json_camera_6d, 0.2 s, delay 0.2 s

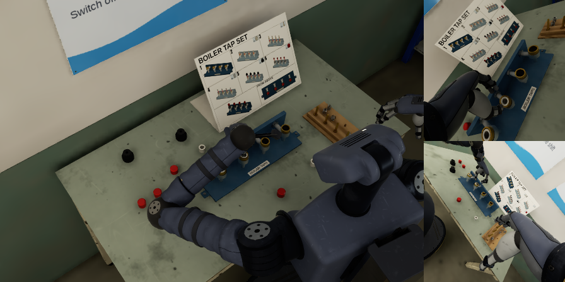R 550 -39 1313, 0 59 81, -87 -40 29, 96, tips 15 -12 123, 21 106 124, 4 106 125, -13 107 122, -28 104 102. L 100 20 1472, 4 59 81, 9 80 -59, 35, tips 15 -22 124, 24 -72 125, 6 -72 125, -10 -41 64, -22 -39 58. Base. Camera 2139, 0 -58 -81
{"right": {"position": [0.550, -0.039, 1.313], "rotation": [-0.493, 0.705, -0.511, -0.870, -0.401, 0.287], "gripper": 0.096, "thumb": [0.015, -0.012, 0.123], "index": [0.021, 0.106, 0.124], "middle": [0.004, 0.106, 0.125], "ring": [-0.013, 0.107, 0.122], "little": [-0.028, 0.104, 0.102]}, "left": {"position": [0.100, 0.020, 1.472], "rotation": [0.995, -0.100, 0.020, 0.092, 0.800, -0.592], "gripper": 0.035, "thumb": [0.015, -0.022, 0.124], "index": [0.024, -0.072, 0.125], "middle": [0.006, -0.072, 0.125], "ring": [-0.010, -0.041, 0.064], "little": [-0.022, -0.039, 0.058]}, "base": [0.000, 0.000, 0.000]}

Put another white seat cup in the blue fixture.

{"right": {"position": [0.549, -0.039, 1.312], "rotation": [-0.493, 0.705, -0.511, -0.870, -0.400, 0.287], "gripper": 0.096, "thumb": [0.015, -0.012, 0.123], "index": [0.021, 0.106, 0.124], "middle": [0.004, 0.106, 0.125], "ring": [-0.013, 0.107, 0.122], "little": [-0.028, 0.104, 0.102]}, "left": {"position": [0.029, -0.006, 1.502], "rotation": [1.000, -0.019, -0.009, 0.010, 0.806, -0.592], "gripper": 0.035, "thumb": [0.015, -0.021, 0.124], "index": [0.024, -0.072, 0.125], "middle": [0.006, -0.072, 0.125], "ring": [-0.010, -0.040, 0.066], "little": [-0.021, -0.039, 0.059]}, "base": [0.000, 0.000, -0.001]}
